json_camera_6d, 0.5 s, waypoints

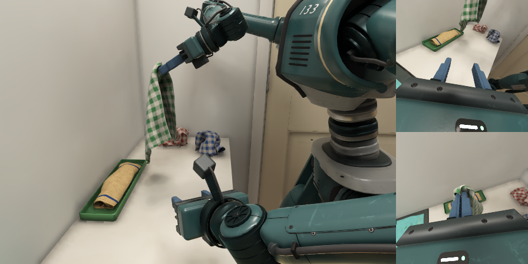R -89 -168 714, -83 44 34, 22 -31 93, 2. L -13 129 509, -36 2 93, 92 -12 36, 50. Base. Camera 1208, 0 -95 -32
{"right": {"position": [-0.089, -0.168, 0.714], "rotation": [-0.514, -0.843, -0.162, 0.215, -0.309, 0.926], "gripper": 0.002}, "left": {"position": [-0.013, 0.129, 0.509], "rotation": [-0.116, -0.993, -0.022, 0.924, -0.116, 0.365], "gripper": 0.050}, "base": [0.000, 0.000, 0.000]}

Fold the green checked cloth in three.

{"right": {"position": [-0.089, -0.168, 0.714], "rotation": [-0.513, -0.843, -0.162, 0.214, -0.309, 0.927], "gripper": 0.001}, "left": {"position": [-0.012, 0.129, 0.509], "rotation": [-0.117, -0.993, -0.022, 0.924, -0.116, 0.365], "gripper": 0.050}, "base": [0.000, 0.000, 0.000]}
